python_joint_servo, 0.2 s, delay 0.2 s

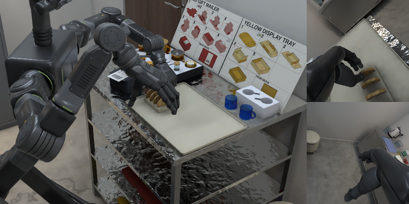R joints 110 63 -58 99 -96 106 -148, 429 -357 415, 0 0 -100, 100 0 0, 96, tips 15 -12 123, 21 106 124, 4 106 125, -13 107 122, -28 104 102. L joints 72 75 -77 121 86 -50 -6, 399 242 81, 0 0 -100, -64 77 0, 12, tips 15 -34 125, 24 -60 125, 6 -61 125, -10 -40 66, -22 -39 60. Torso joints 308. Base. Camera 550 -1325 1036, -10 84 -53, 99 12 0
right.servo_j([1.924, 1.108, -1.012, 1.723, -1.679, 1.858, -2.584])
right.gripper.move(0.096)
right.move_thumb(0.015, -0.012, 0.123)
right.move_index(0.021, 0.106, 0.124)
right.move_middle(0.004, 0.106, 0.125)
right.move_ring(-0.013, 0.107, 0.122)
right.move_little(-0.028, 0.104, 0.102)
left.servo_j([1.248, 1.303, -1.347, 2.107, 1.496, -0.878, -0.110])
left.gripper.move(0.012)
left.move_thumb(0.015, -0.034, 0.125)
left.move_index(0.024, -0.060, 0.125)
left.move_middle(0.006, -0.061, 0.125)
left.move_ring(-0.010, -0.040, 0.066)
left.move_little(-0.022, -0.039, 0.060)
torso.move(0.308)
base.move(0.000, 0.000, 0.000)

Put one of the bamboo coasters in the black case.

left.servo_j([1.218, 1.299, -1.362, 2.104, 1.457, -0.845, -0.095])
left.gripper.move(0.000)
left.move_thumb(0.015, -0.040, 0.125)
left.move_index(0.024, -0.054, 0.125)
left.move_middle(0.006, -0.056, 0.125)
left.move_little(-0.021, -0.039, 0.059)
